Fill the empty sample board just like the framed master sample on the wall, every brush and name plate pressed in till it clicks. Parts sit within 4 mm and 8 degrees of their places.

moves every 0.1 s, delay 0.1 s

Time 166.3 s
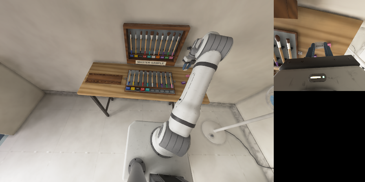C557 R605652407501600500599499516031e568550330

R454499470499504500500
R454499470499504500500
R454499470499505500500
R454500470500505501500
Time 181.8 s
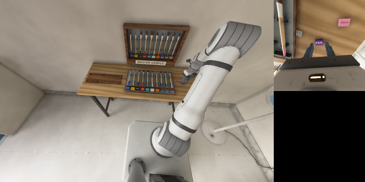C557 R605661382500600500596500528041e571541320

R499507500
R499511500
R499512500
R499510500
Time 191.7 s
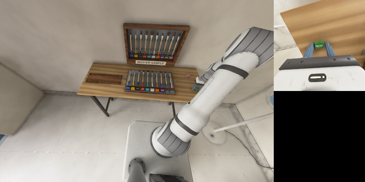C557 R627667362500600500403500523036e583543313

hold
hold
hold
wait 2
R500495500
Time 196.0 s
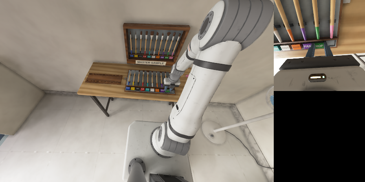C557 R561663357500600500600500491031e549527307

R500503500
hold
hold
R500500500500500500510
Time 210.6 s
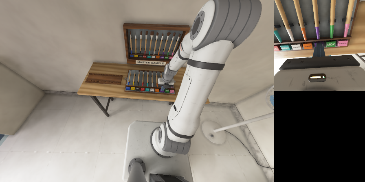C557 R551663358500600501600500491000e543526308

R499497500
R491493500
R483492501
R477496502
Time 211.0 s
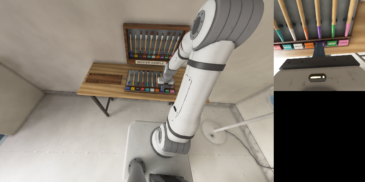C557 R546661358500600500600500491000e542525306

R476501502
R483504501
R492505501
R499507501
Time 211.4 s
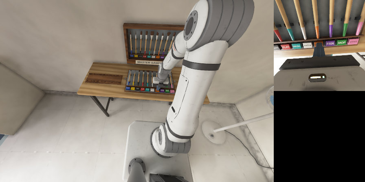C557 R540662359500600500600500491000e538526307

R500509500
R500507499
hold
hold
R500502499
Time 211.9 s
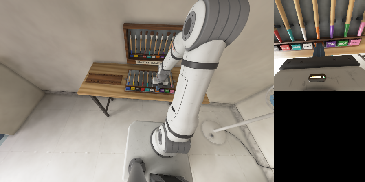C557 R540663359500600501600500491000e538526308

R499497499
R491494500
R483492501
R477496503
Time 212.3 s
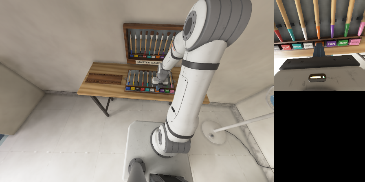C557 R537661359500600500600500491000e536525306

R476501503
R483504501
R493505500
R499507500
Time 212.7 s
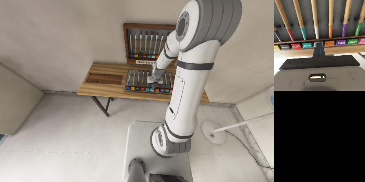C557 R530662359500600500600500491000e534526308

R500509500
R500507500
hold
hold
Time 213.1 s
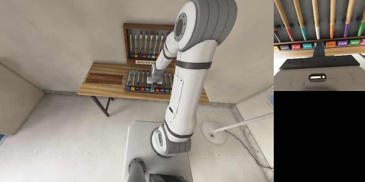C557 R530663360500600501600500491000e533526309

R500502500
R498497500
R491494500
R483492501
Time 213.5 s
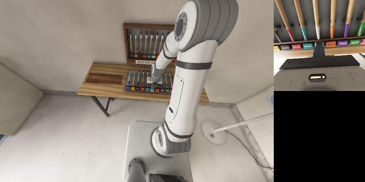C557 R527661360500600500600500491000e533526307

R477496502
R476501502
R483504501
R492505501
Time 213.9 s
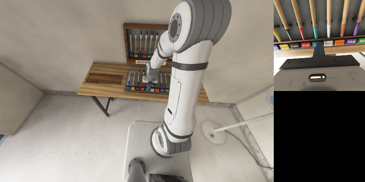C557 R519662360500600500600500491000e529526308

R499507500
R500509500
hold
R500507500
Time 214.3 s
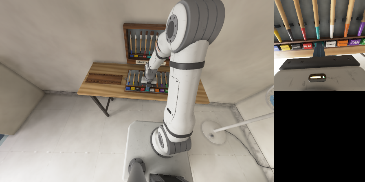C557 R519663361500600501600500491000e528527310

hold
hold
R500502500
R499497500
R491494501
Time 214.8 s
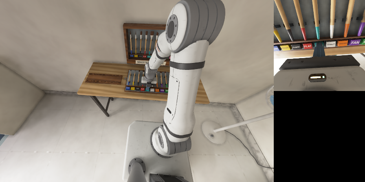C557 R519663360500600500600500491000e528527308

R483492501
R477496502
R476501502
R483504502
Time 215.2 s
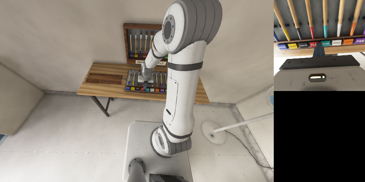C557 R510661361500600500600500491000e524527308

R492505501
R499507500
R500509499
R500507499
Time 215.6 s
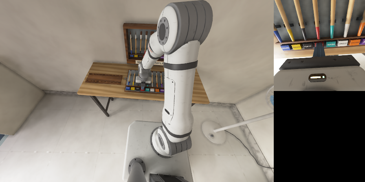C557 R508663362500600501600500491000e523528310

hold
hold
R500502500
R499497500
R492493500
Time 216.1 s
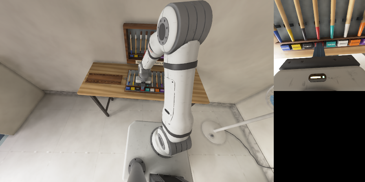C557 R508662361500600500600500491000e523528309

R483492500
R477496502
R476501503
R483504502
